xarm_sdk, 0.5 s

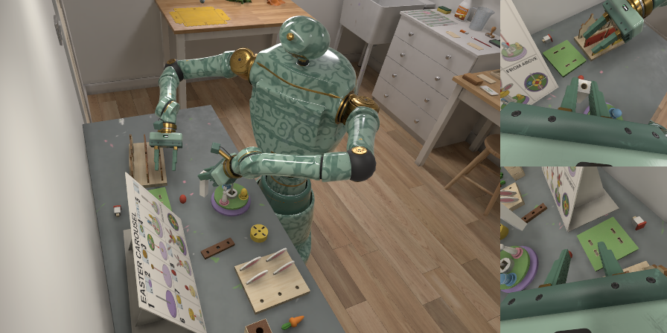R 531 -235 128, 58 49 -65, 64 -77 0, 48. L 524 -60 202, 8 -76 -65, -99 -11 0, 19. Base. Camera 1162 489 1023, -63 -38 -68, -59 80 10
right.set_servo_cartesian([531.0, -235.4, 127.9, -180.0, -49.6, 39.9])
right.set_gripper_position(369)
left.set_servo_cartesian([523.8, -60.0, 202.5, -179.9, -49.8, -83.8])
left.set_gripper_position(145)
base.move(0.0, 0.0, 0.0)

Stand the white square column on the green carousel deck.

right.set_servo_cartesian([531.0, -235.4, 127.8, -180.0, -49.6, 39.9])
left.set_servo_cartesian([458.7, -45.4, 287.0, -180.8, -49.9, -86.3])
left.set_gripper_position(78)
base.move(-0.1, -0.1, 0.0)
